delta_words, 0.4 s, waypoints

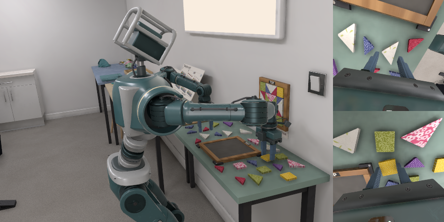R 393 600 1209, 0 100 0, 39 0 -92, 43. L 164 580 1529, 0 100 0, -96 0 -28, 52. Base. Camera 628, -2 29 96, 100 8 0

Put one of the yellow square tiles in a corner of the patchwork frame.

R left 14 up 40 away 28 cw 1 close 9 L right 0 B500500500
